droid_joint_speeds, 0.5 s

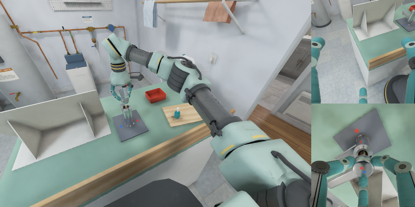R joints 95 14 -78 60 -139 130 57, 613 -98 197, 0 0 -100, -54 84 0, 35, tips 0 -26 145, 22 13 146, -22 13 146. L joints 153 26 74 124 -65 -134 4, 212 502 330, 82 -26 -51, -4 -92 40, 142, tips 0 82 147, 71 -41 147, -71 -41 147. Torso joints 370. Base. Head -25 39. Camera 104 -34 556, 71 -33 -63, -42 -91 0

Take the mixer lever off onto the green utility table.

[0.00, 0.08, -0.01, 0.06, 0.01, 0.00, -0.02, 0.86, 0.000, 0.000, 0.000, 0.000, 0.000, 0.000, 0.000, 0.000, 0.000, 0.00, 0.00, 0.00, 0.00, 0.00, 0.00, 0.00, 0.00, 0.000, 0.000, 0.000, 0.000, 0.000, 0.000, 0.000, 0.000, 0.000, 0.000, 0.000, 0.000, 0.000, 0.00, 0.00]
